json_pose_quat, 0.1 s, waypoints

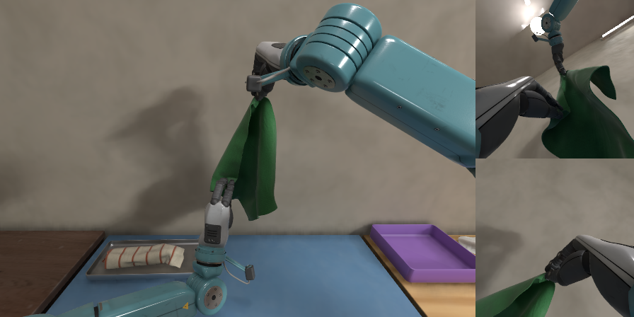R 678 -41 1286, 72 19 -67, 65 17 74, 0, tips 14 37 125, 22 46 124, 4 46 125. L 672 21 1069, 92 -19 34, 33 -7 -94, 0, tips 14 -43 125, 20 -52 126, 4 -52 126. Base. Head 0 20. Camera 199 0 1313, 94 0 -34, 0 -100 0
{"right": {"position": [0.678, -0.041, 1.286], "rotation": [0.248, 0.560, 0.722, 0.321], "gripper": 0.000, "thumb": [0.014, 0.037, 0.125], "index": [0.022, 0.046, 0.124], "middle": [0.004, 0.046, 0.125]}, "left": {"position": [0.672, 0.021, 1.069], "rotation": [0.516, -0.362, 0.446, -0.635], "gripper": 0.000, "thumb": [0.014, -0.043, 0.125], "index": [0.020, -0.052, 0.126], "middle": [0.004, -0.052, 0.126]}, "base": [0.000, 0.000, 0.000], "head": [0.002, 0.352]}

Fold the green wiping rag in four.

{"right": {"position": [0.648, -0.071, 1.256], "rotation": [0.231, 0.567, 0.732, 0.298], "thumb": [0.017, 0.055, 0.119], "index": [0.020, 0.038, 0.121], "middle": [0.004, 0.041, 0.123]}, "left": {"position": [0.642, 0.071, 1.079], "rotation": [0.450, -0.408, 0.533, -0.589], "thumb": [0.017, -0.064, 0.118], "index": [0.020, -0.039, 0.121], "middle": [0.005, -0.045, 0.122]}, "head": [0.001, 0.355]}
